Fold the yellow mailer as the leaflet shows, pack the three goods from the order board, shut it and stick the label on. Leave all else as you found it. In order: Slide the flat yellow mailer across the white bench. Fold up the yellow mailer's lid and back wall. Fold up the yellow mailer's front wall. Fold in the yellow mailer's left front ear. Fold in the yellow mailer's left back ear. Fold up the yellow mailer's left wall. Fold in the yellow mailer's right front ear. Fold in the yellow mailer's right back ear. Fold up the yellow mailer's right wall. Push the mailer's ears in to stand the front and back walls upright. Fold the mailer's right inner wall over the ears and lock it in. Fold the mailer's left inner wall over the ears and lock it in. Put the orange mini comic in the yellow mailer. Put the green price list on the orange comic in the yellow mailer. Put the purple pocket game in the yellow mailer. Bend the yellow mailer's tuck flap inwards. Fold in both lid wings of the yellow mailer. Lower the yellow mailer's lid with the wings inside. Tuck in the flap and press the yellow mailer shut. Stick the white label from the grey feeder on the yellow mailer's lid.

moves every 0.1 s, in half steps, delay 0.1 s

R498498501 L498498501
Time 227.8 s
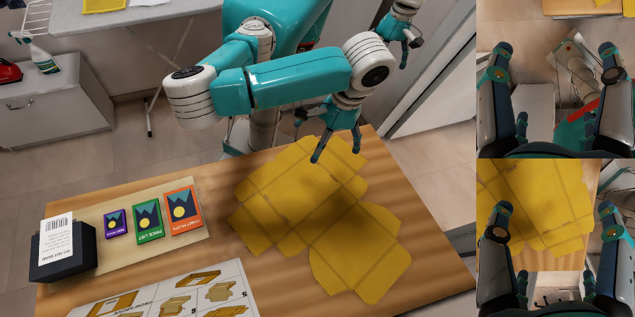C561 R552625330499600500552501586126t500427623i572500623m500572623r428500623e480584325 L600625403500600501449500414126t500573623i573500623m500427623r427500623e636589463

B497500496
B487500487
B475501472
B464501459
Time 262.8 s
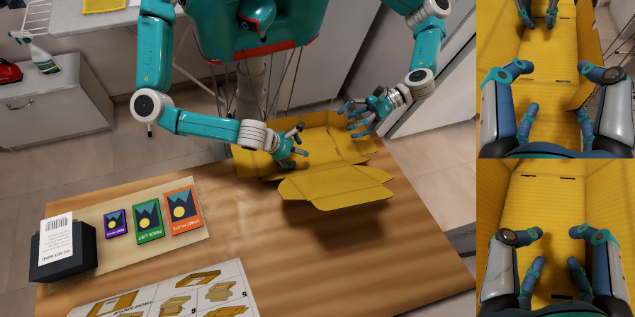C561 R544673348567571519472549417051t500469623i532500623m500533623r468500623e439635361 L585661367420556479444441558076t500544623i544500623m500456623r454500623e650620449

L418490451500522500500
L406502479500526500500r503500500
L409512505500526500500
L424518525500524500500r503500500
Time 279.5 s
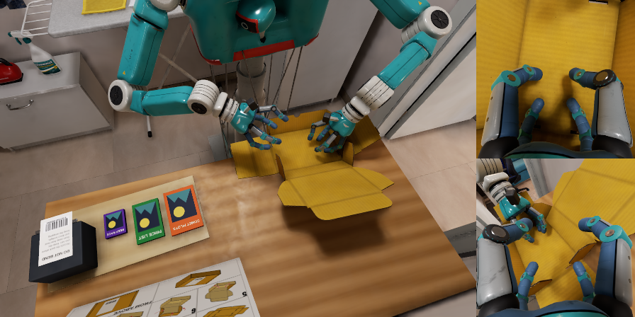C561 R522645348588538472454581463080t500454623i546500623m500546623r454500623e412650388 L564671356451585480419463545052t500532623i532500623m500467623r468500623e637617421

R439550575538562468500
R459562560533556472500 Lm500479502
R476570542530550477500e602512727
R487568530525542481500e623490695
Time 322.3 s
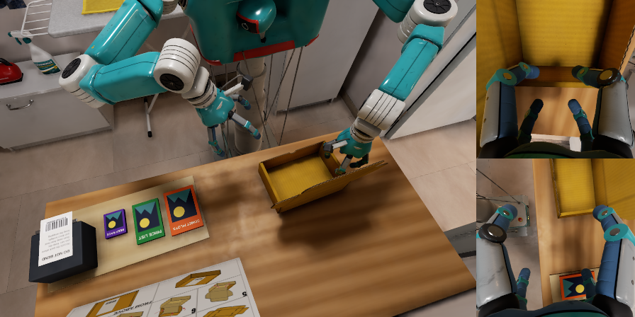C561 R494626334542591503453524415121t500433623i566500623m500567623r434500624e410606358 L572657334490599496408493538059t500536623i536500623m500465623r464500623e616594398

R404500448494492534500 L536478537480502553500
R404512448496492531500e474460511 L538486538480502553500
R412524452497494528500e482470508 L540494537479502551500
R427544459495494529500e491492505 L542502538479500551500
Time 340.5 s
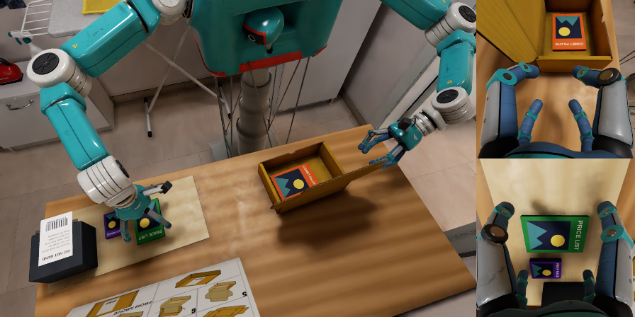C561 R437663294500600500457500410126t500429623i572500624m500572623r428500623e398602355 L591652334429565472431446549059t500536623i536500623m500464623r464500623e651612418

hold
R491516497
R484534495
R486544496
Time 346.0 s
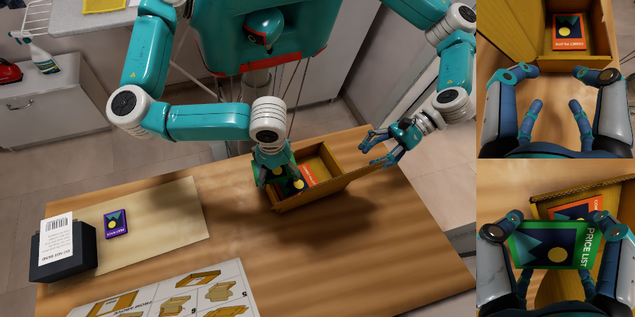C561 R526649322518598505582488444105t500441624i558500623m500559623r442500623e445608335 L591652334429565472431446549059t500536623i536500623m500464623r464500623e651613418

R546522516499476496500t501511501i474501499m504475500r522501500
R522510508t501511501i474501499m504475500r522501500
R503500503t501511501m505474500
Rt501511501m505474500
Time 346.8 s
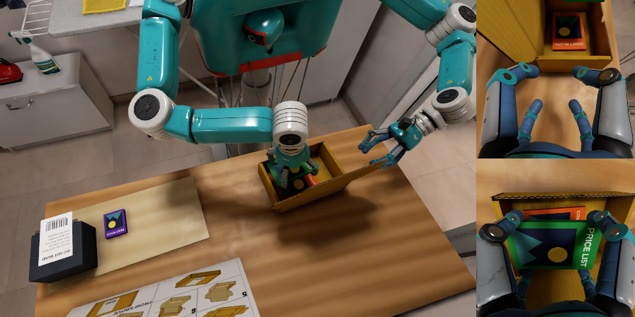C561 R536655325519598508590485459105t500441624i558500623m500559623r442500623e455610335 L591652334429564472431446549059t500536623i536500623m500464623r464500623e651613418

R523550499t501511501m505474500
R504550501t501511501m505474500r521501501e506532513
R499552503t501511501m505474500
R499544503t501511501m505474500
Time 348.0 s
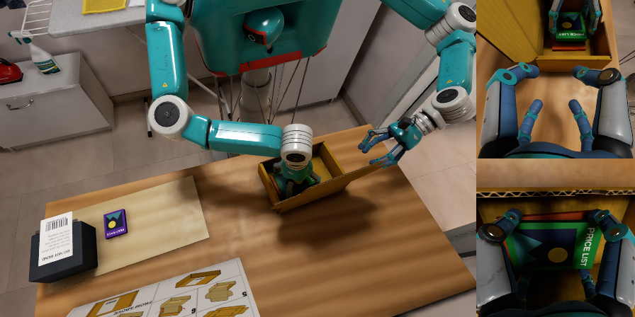C561 R542672325518598506590486459108t500439624i560500623m500561623r441500622e461618338 L591652334429564471431446549059t500536623i536500623m500464623r464500623e651612418

Rt500493500i508500500m500507500r491500501
Rt500491499i510500499m500509499r488500500
Rt500494499i506500500m500506500r486500499
Rt500498500r486500498
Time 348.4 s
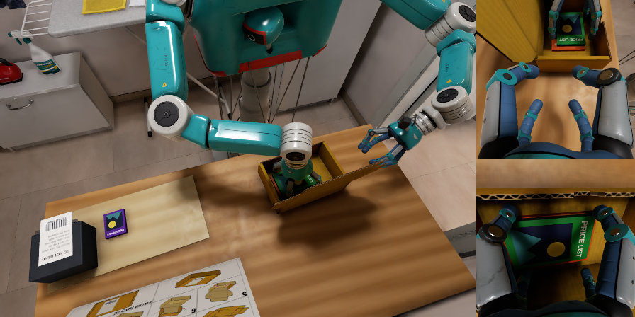C561 R542672325519598506590485459122t500432623i568500623m500567623r439500624e461618338 L591652334429564471431446549059t500536623i536500623m500464623r464500623e651612418

Rr487500497
Rt500501500m500499500r490500497
Rt500501500r496500498
R497492503r501500500
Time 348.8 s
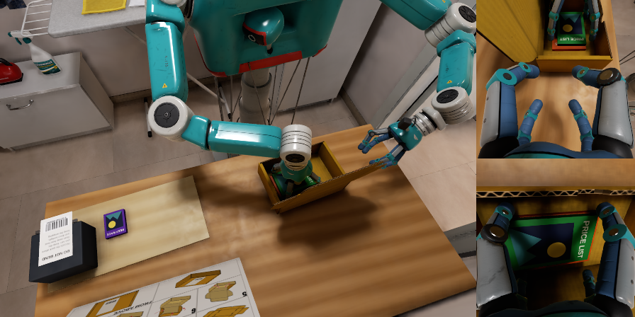C561 R542673325519598506590485459126t500430623i570500623m500570623r424500622e461619338 L591652334429564472431446549059t500536623i536500623m500464623r464500623e651613418

R499474503r503500501
R499452503r505500502
R499432503r506500502
R491422503
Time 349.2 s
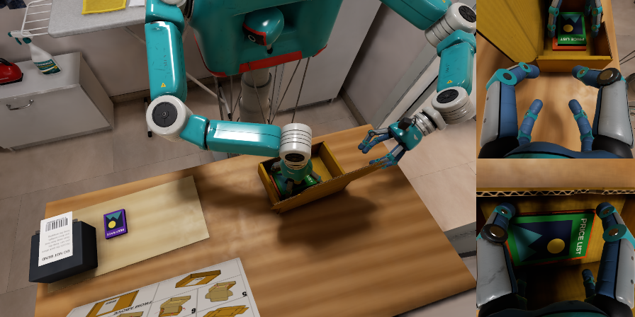C561 R541669325519598507590485459126t500430623i570500623m500569623r425500622e460617338 L591652334429564472431446549059t500536623i536500623m500464623r464500623e651612418

R475422506
R451430499500508500500t500502501i497500501m500497501r503500501
R427444489503524503500t500507502i490500503m500489503r510500503e435484494
R409460480508536504500t500502501i496500501m500496501r504500501e422492501
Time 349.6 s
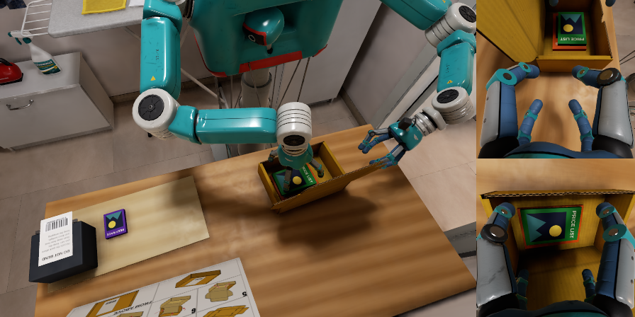C561 R536653325520598507589485457125t500431623i570500624m500569623r430500623e454610335 L591652334429564472431446549059t500536623i536500623m500464623r464500623e651612418

R399474475508540504500t500507501i489500502m500489502r511500502e414496508
R396482472508540504500t500497498i505500498m500504498r496500498e410494513
R392490475508540504500i505500498m500506498r495500498
R392492473508540504500t500495499
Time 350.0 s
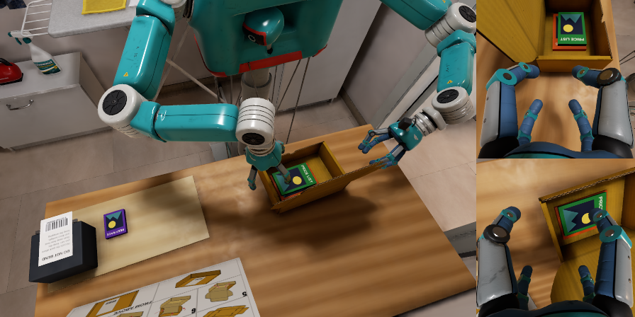C561 R515647320519598507574490433111t500436625i561500625m500560625r438500625e436608336 L591652334429564472431446549059t500536623i536500623m500464623r464500623e651612418

R392494473508542504500i503500499
R391496471508542504500
R391498471508540504500
R392500473508540504500
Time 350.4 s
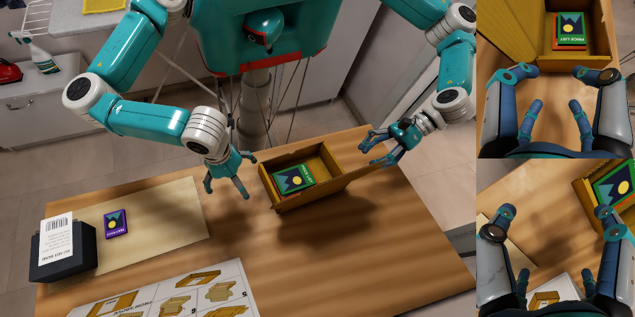C561 R492647313519598506550496413123t500431623i568500624m500568623r432500623e417605342 L591652334429564472431446549059t500536623i536500623m500464623r464500623e651612418

R394502472508542504500
R396502472508540504500
R398504473506540504500
R398506473506538504500
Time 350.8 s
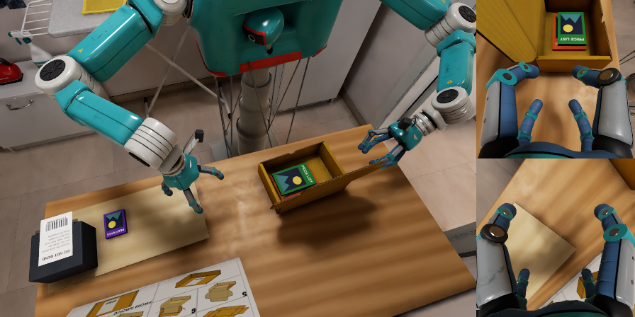C561 R469647307518598506521502402123t500431623i568500623m500568623r432500623e403601351 L591652334429564472431446549059t500536623i536500623m500464623r464500623e651612418

R401508474507538502500
R407512474505536503500
R410514476505536503500
R411518475505534503500
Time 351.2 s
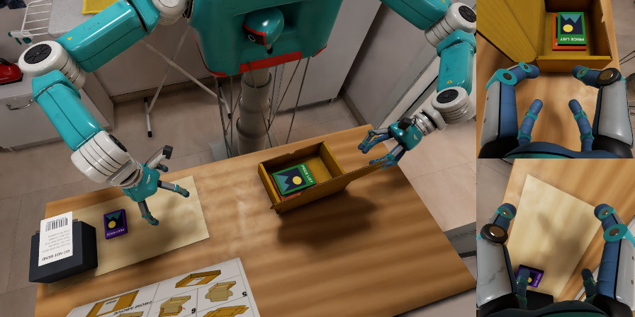C561 R447650301518598506493507400123t500431623i568500623m500568623r432500623e395598358 L591652334429564472431446549059t500536623i536500623m500464623r464500623e651612418

R416522477505532503500
R428530480505532503500
R440542484505530503500
R458538489505524503500
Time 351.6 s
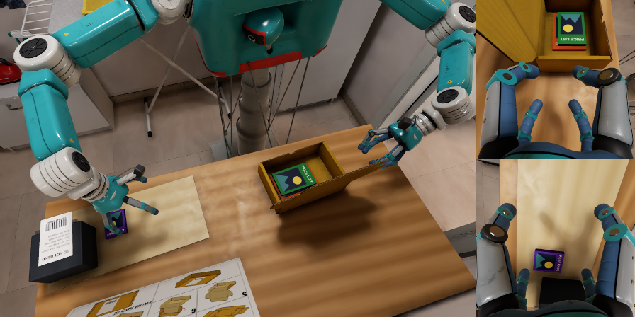C561 R429655297517598506468511406123t500431623i568500623m500568623r432500623e392597361 L591652334429564472431446549059t500536623i536500623m500464623r464500623e651612418

R482518496
R498502501
hold
hold
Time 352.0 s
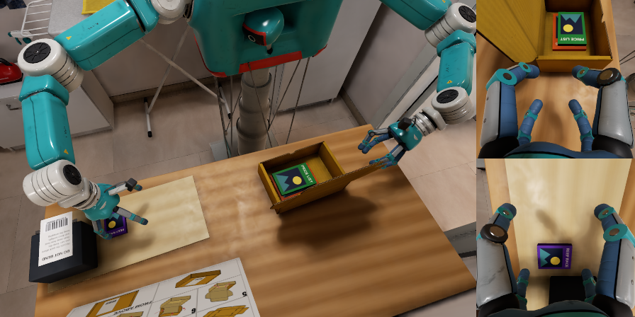C561 R424661295517598506459513410123t500431623i568500623m500568623r432500623e393599361 L591652334429564472431446549059t500536623i536500623m500464623r464500623e651612418

R491514497
R484534495
R486544496
R493544498500502500500
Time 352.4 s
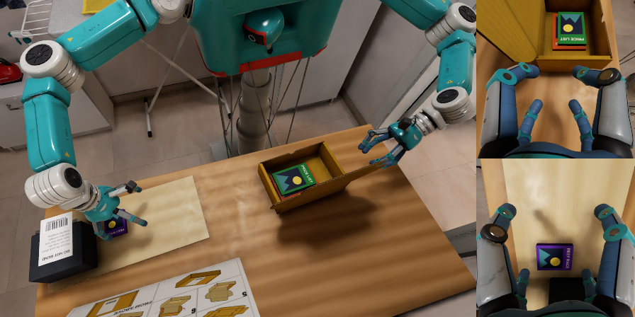C561 R422664295517598506459513410123t500431623i568500623m500568623r432500623e393601361 L591652334429564472431446549059t500536623i536500623m500464623r464500623e651612418

R497534499
R500524500
R500514500
R501508502
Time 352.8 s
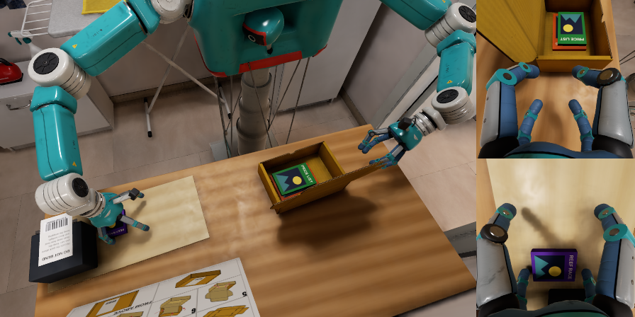C561 R421673294517598506458513410123t500431623i568500623m500568623r432500623e395605360 L591652334429564472431446549059t500536623i536500623m500464623r464500623e651612418

hold
hold
Rt500504500i497500500m500496500r504500500
Rt500512500i489500500m500488500r512500500
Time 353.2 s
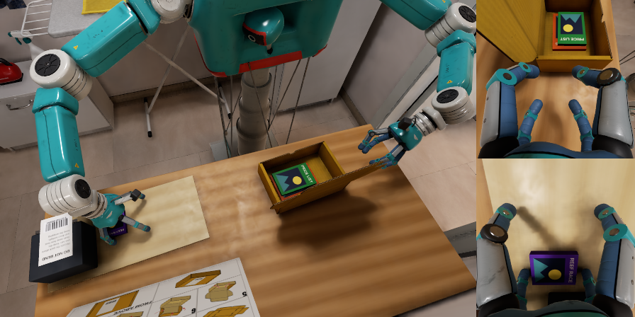C561 R421674294516598506458513410123t500432623i568500624m500568623r432500623e395606360 L591652334429564472431446549059t500536623i536500623m500464623r464500623e651612418

Ri489500500m500488500r512500500
Rt500509499i490500499m500488500r512500500
Rt500505499i490500499m500488500r512500500
Rt500504500i489500500m500501500r499500500
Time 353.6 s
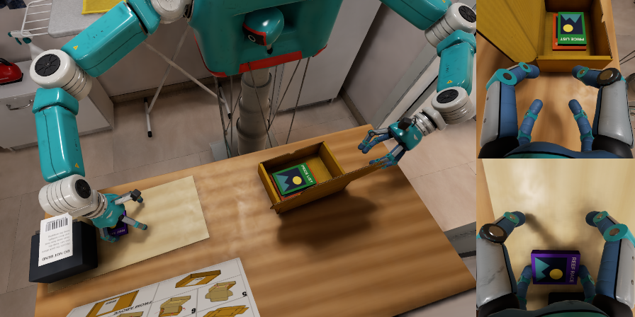C561 R422674294516598506458513410098t500444623i555500623m500556623r443500623e395606360 L591652334429564472431446549059t500536623i536500623m500464623r464500623e651612418

Rt500505500i489500500
Rt500507500i495500500
R498498501t500508500i496500500
Rt500501500i499500500m500498500r502500500
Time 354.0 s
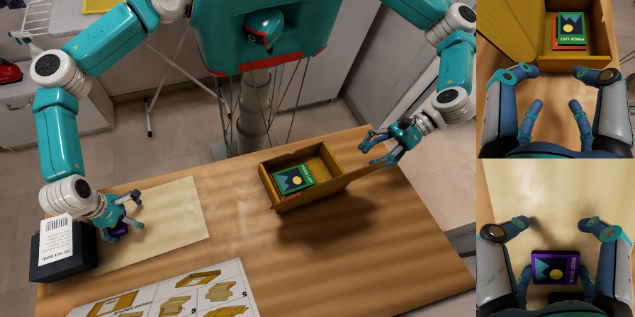C561 R422674294517598506458513410093t500451623i545500623m500558623r441500623e395606360 L591652334429564472431446549059t500536623i536500623m500464623r464500623e651612418

Ri493500500m500492501r509500501
Rt500502500i486500498m500484501r517500501
Rt500510500i479500496m500476500r525500500
Rm500477499
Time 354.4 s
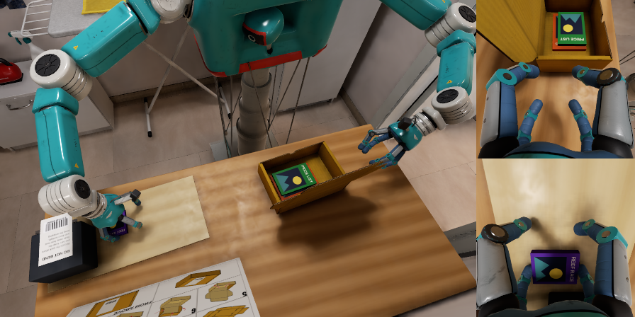C561 R421674294516598506458513410088t500453623i536500622m500554624r443500623e395606360 L591652334429564472431446549059t500536623i536500623m500464623r464500623e651612418

hold
Ri497500499
Rt500496500i519500504m500488499r515500500
R501496502t500495500i520500504m500487499r518500499
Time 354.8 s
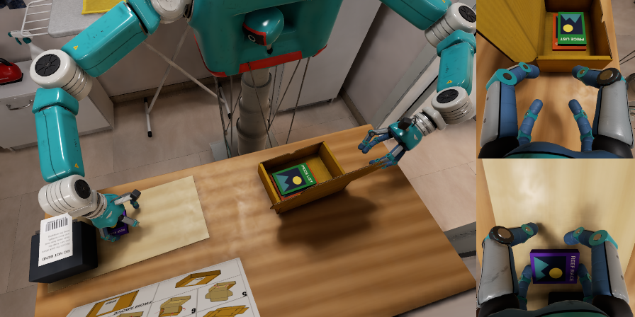C561 R421674294516598506458513410078t500462623i524500619m500553624r444500623e395606360 L591652334429564472431446549059t500536623i536500623m500464623r464500623e651612418

R501492502m500484499r521500499
R499484503m500482498r522500498
R499476503m500479498r524500498
R498462501m500476498r525500497
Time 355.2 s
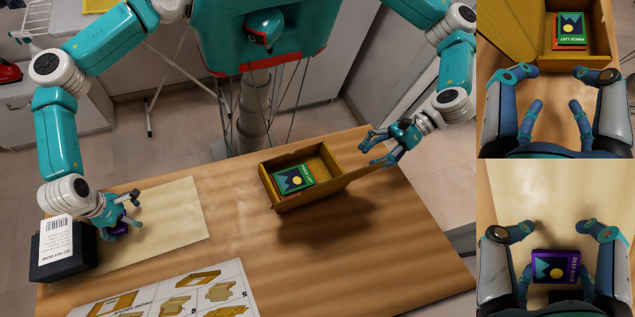C561 R421672294517598506458513410085t500457623i543500623m500555623r446500623e394605360 L591652334429564472431446549059t500536623i536500623m500464623r464500623e651612418

R498454501m500474498r527500497
R501466502m500472497r529500496
Rm500470496r530500496
Rm500467496r532500495
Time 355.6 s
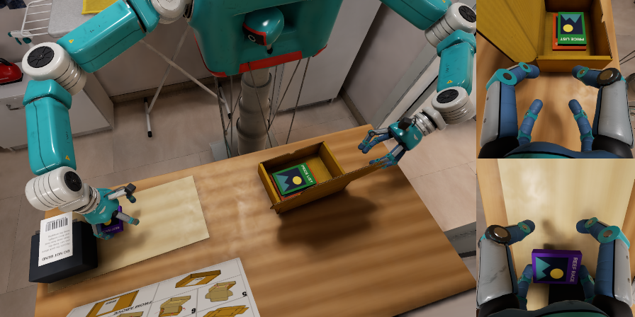C561 R422665294517598506458513410085t500457623i543500623m500555623r446500623e393602360 L591652334429564472431446549059t500536623i536500623m500464623r464500623e651612418

Rm500465495r534500494
Rm500464494r535500494
Rm500462493r537500493
Rm500460492r539500492
Rm500458491r540500491
Rm500456491r542500491
Rm500455490r543500490
Rm500453489r545500489
Rm500452489r546500489
Rm500452488r547500488
R505490503
